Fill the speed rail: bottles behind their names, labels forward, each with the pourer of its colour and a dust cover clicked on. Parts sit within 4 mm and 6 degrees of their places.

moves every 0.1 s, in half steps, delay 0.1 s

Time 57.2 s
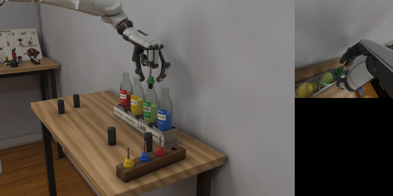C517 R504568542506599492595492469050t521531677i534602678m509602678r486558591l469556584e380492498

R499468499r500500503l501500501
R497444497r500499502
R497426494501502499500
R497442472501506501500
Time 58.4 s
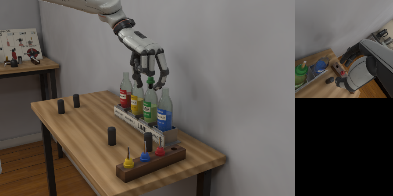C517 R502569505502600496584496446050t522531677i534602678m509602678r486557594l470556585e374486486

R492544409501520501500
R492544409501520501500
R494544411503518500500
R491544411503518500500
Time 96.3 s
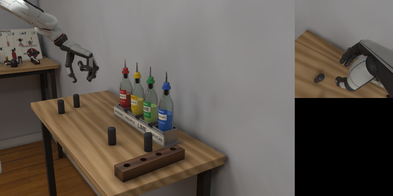C517 R420588611502600500591498541048t521532676i534601678m509601678r486557594l470556584e355485503

R456538518500506503500
R472538511501504504500
R486536506
R494520500
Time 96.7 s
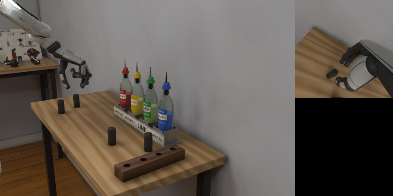C517 R412598616500600500593500537048t521532676i534601678m509601678r486557594l470556584e354488510

R499506499500500500500
R500498497
hold
Rt500502501i500497500m500497500
R499508499t500504501i500494500m500494500
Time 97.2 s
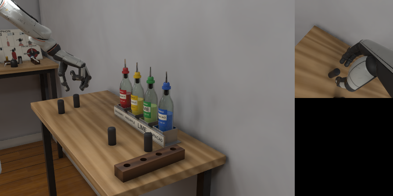C517 R411599616500600500593500537048t521532676i534601678m509601678r486557594l470556584e355488510

R499520501t500505500i500494500
R499530501t500506500i500494500m500494500
R500534500t500506500i500494500m500494500
R499534499t500505500i500494500m500494500
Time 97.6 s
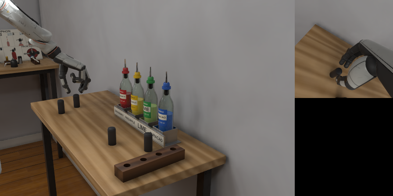C517 R411604617500600500593500537035t521538677i534594678m509594678r486557594l470556584e355490513

R499528499t500506500i500494500m500494500
R499518499t500506500i500494500m500494500
R500512497t500502500i500494500m500494500
R500506497t500506498i499496499m499497499r500500499
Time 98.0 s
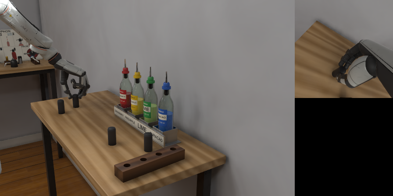C517 R411610617500600500593500537023t522543678i534587679m509587679r486557594l470556584e356491515

Rt502521493i498491496m499492495r500500496l501500498
Rt503536487i497486494m499487493l501500496
Rt504539485i497482493m499484492r500500496
Rr500500496l501501496
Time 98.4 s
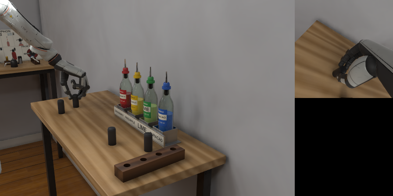C517 R411610617500600500593500537019t522545676i533586678m509586677r486557591l470556581e356491516

Rr500500496l501501496
Rr500500496
Ri497481493r499501496l500501497
R500498497r499501496l500501497
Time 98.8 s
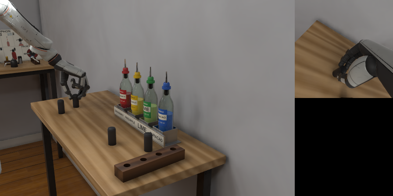C517 R411610617500600500593500537019t522546676i533586678m508586677r487557586l470557577e356491516

R501484496
R504464496r500501497l500501497
R511444492
R523432486
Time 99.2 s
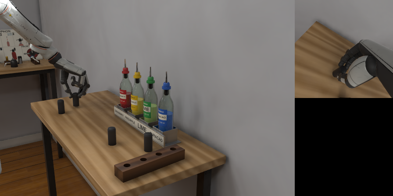C517 R412605616500600500593500537019t522546676i534586678m508586677r486558582l469558574e355489512

R541426476r499502498l500501499
R555424468
R564426462
R567426462t503536486r500502499
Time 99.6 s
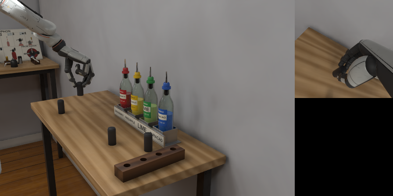C517 R422589611500600500593500538019t522546676i534586678m508586677r486560580l469560572e356486504

R565426464501502499500
R567424462
R567424459
R567426462
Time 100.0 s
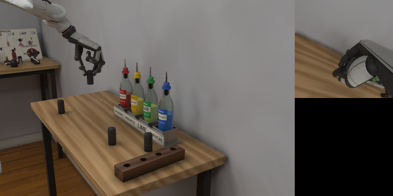C517 R437573603500600501593499537019t521546676i534586678m508586677r486561579l469560572e357484498

R567426462
R567426462
R565424461
R565424461
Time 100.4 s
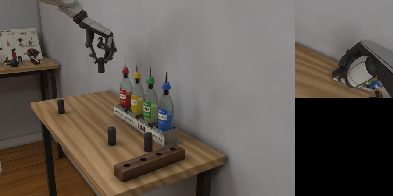C517 R452557596500600501593499537019t521546676i534586678m508586677r486561579l469560572e360484496

R565426464
R565428464501500499500
R561436465
R554444466
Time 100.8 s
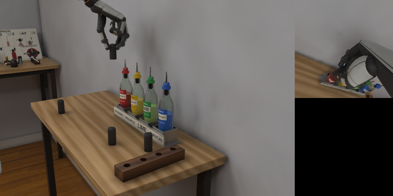C517 R466541588500600501593499537019t521546676i534586678m508586677r486561579l469560572e365486497

R545472472
R538504476
R523526486
R509528492
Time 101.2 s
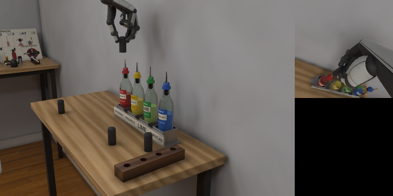C517 R475537583500600501593499537019t521546676i534586678m508586677r486561579l469560572e369487498

R497516497
R497504497
hold
hold
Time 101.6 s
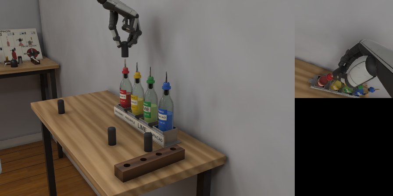C517 R476541583501600501593499537019t521546676i534586678m508586677r486561579l469560572e369487497

R499504499
R500512500
R500520500
R499526499
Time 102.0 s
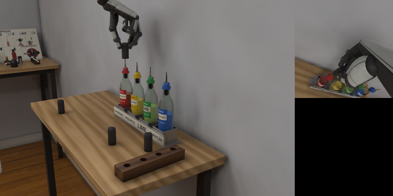C517 R477544583501600501593499537019t521546676i534586678m508586677r486561579l469560572e369487497

R497530497
R497530497
R499530496
R500526497
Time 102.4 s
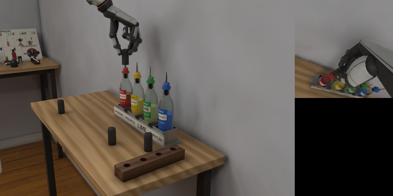C517 R476550583501600501593499537019t521546676i534586678m508586677r486561579l469560572e369487497

R499522499
R499518499
R497518497
R499514496
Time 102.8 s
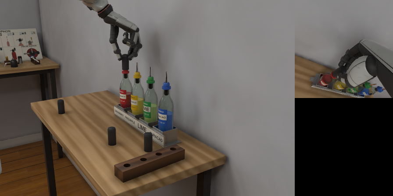C517 R476556583501600501593499537019t521546676i534586678m508586677r486561579l469560572e369487497

R499514496
R500518497
R500526497
R499532499
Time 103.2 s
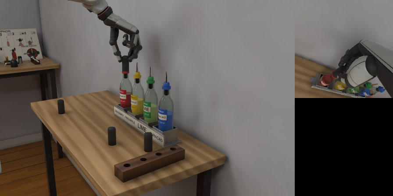C517 R477557583502600502593498537019t521546676i534586678m508585677r486561579l469560572e369487497

R499532499
hold
R500530497
hold
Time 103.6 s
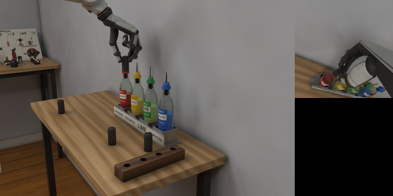C517 R476557583502600502593497537019t521545676i534586678m508585677r486561579l469560572e369487497

hold
R500520497
R499508499500500500500
R499502499
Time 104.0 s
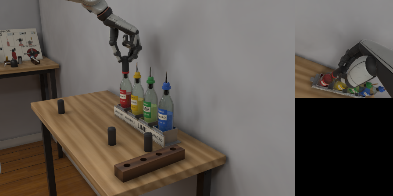C517 R476557583502600502593497537019t521545676i534586678m508585677r486561579l469560572e368487497

R499496499
hold
hold
hold
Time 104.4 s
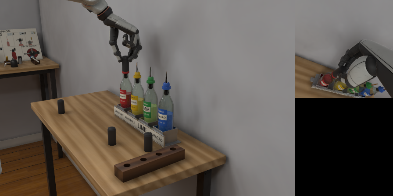C517 R476557583502600502593498537019t521545676i534586678m508586677r486561579l469560572e368487497

R500496497
R500494497
hold
hold
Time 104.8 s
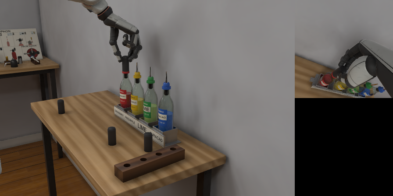C517 R477557583502600502593498537019t521546676i534586678m508586677r486561579l469560572e368487497

Rt502519494i498491497m500491496
R499496499t501500500i500499500m500499500
Rt500499500i500501500m500501500
Rt500499500i500501500m500502500
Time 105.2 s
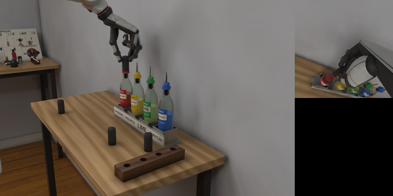C517 R477557583502600502593497537023t522543677i534587678m508587678r486561579l469560572e368487497

Rt500499500i500502500m500502500
Rt500498500i500502500m500502500
Rt500492500i500509500m500509500r500498505l501497503
R497496497t500489500i500512500m500513500l500498504
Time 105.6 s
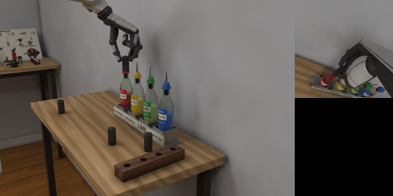C517 R477556583502600502593497537029t521540677i534591678m508591678r486560580l469559573e368487497

R499476496t500491500m500510500r500497510l501497508
R497454500t500496500l501499504
R482450515500502500500r500500505l502497505
R462462535500504500500r500500503l501499504
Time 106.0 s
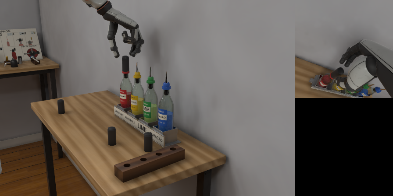C517 R475549585502600502593497537048t521532677i534601678m508601678r486558590l470556580e368486497

R442496552499504499500r500500503l500500505
R429530559499504499500r500500503l500500502
R418550547499504501500r500499502l500500502
R408552532500504503500
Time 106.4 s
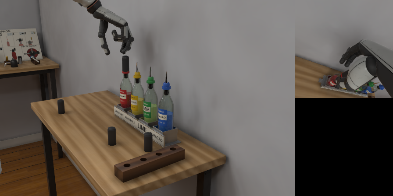C517 R460554596502600501594497533048t521532677i534601678m508601678r486557593l470555584e363486499

R405550515501506501500
R402554506499506501500
R404552499499506501500
R405552495500506503500
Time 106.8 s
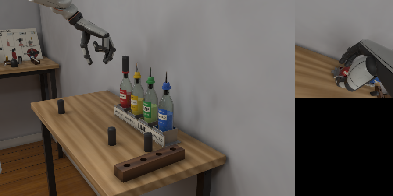C517 R439565599503600501596497529048t521532677i534601678m508601678r486557594l470555585e355484496

R401552491499504504500
R401552488499504504500
R404552488499506504500
R407552488499506504500
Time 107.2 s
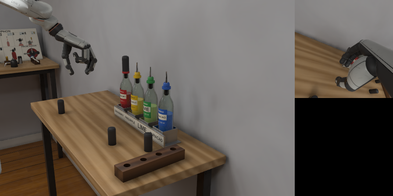C517 R418577597502600501597498525048t521532677i534601678m508601678r486557594l470555585e350482491

R411554489
R421554491499504501500
R439558492
R462560495499502504500
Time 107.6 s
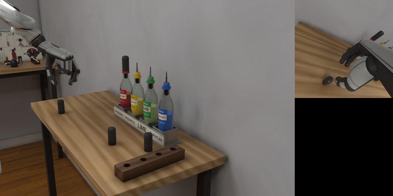C517 R402588595502600500598498522048t521532677i534601678m508601678r486557594l470555585e347482490

R482556496499502504500
R493546496
R500522497
hold
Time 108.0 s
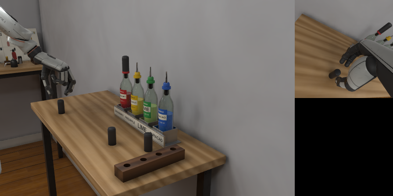C517 R398599595501600499598500521048t521532677i534601678m508601678r486557594l470555585e348483496

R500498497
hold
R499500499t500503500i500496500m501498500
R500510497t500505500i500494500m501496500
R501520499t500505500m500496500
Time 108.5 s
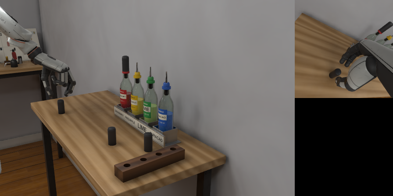C517 R398600595500600500598500521045t521533677i534599678m509600678r486557594l470555585e348483496

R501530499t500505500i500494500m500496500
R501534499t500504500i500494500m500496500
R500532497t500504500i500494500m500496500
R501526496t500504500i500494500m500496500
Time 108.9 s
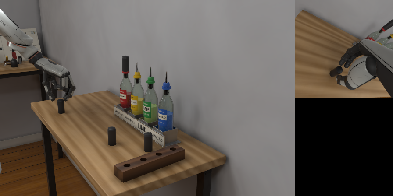C517 R398606595500600499598500521034t522539677i534592678m509595678r486557594l470555585e349484499

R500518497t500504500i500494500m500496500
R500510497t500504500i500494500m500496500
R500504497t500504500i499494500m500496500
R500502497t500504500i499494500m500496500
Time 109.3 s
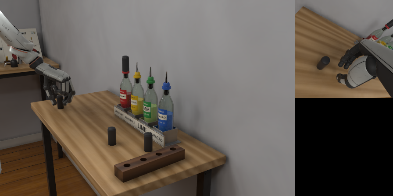C517 R398611595500600500598500521021t522544677i534584678m509589678r486557594l470555585e349485502

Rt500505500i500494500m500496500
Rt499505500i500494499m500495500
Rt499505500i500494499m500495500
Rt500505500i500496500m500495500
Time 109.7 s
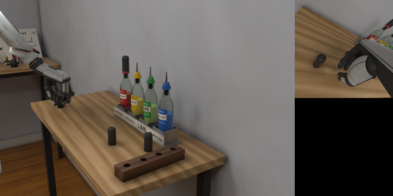C517 R398611595500600500598500521009t521549677i534576678m509584678r486557594l470555585e349485502

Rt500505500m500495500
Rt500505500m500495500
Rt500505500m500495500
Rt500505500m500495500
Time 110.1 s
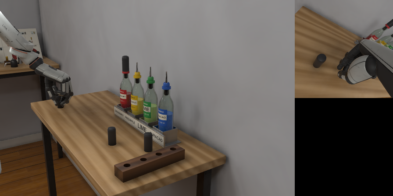C517 R398611595500600500598500521000t521555677i534573678m509578678r486557594l470555585e349485502

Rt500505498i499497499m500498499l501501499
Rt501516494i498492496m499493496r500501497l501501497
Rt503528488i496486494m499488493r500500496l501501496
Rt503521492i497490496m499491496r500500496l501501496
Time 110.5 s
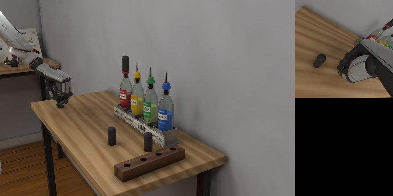C517 R398611595500600500598500521000t521560676i533572678m509574677r486557593l470556584e349485502

Rt502513496i498494498m500495498r500500496l501501496
R501496499t501507497i499496498m499498499
R500480497t500498499i501504500m500506500r500500499l501500500
R499464499t500482501i503522503m500516501r500500503l501500502
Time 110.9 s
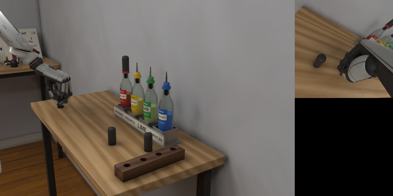C517 R398610595500600499598500521000t521561675i533573678m509574677r486557587l471557579e349484501

R497458506t499470502i503525502m500522502r500499504l500499505
R496462516t500473501i500518500m500523501l500498504
R491474528t500485500i498511498r499500503l499499503
R487486538l500500502
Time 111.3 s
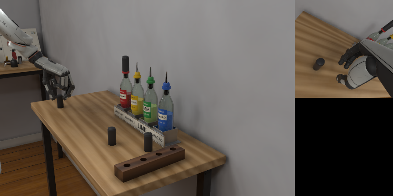C517 R397602598500600500598500521043t520533677i535596679m509598678r486556592l470555583e348484500

R486494542m500501500
R487492541t501500500r500501501
R488492540
R487492541
